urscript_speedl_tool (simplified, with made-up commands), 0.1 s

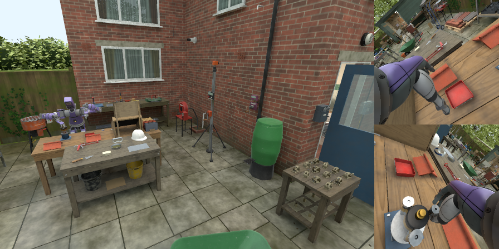R -2088 1121 2879, -1 100 0, 95 1 -30, 28, tips 15 25 124, 24 68 125, 6 68 125, -10 43 56. L -1779 1000 3089, 0 100 0, -41 0 91, 72, tips 15 12 123, 15 -106 124, 6 -44 74, -10 -40 66. Base. Camera 2097, 0 34 94, 100 -1 0

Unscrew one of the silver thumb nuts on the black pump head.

right: speedl(in_tool([-0.003, 0.000, 0.004, 0.02, -0.01, 1.80]), a=5)
right: rq_move(180)
right: set_thumb([0.000, 0.000, 0.000])
right: set_index([0.000, 0.000, 0.000])
right: set_middle([0.000, 0.000, 0.000])
right: set_ring([0.000, -0.012, 0.018])
left: speedl(in_tool([0.000, 0.000, 0.000, 0.00, 0.00, 0.00]), a=5)
left: rq_move(64)
left: set_thumb([0.000, 0.000, 0.000])
left: set_index([0.000, 0.000, 0.000])
left: set_middle([0.000, 0.000, 0.000])
left: set_ring([0.000, 0.000, 0.000])
set_base([0.000, 0.000, 0.00])
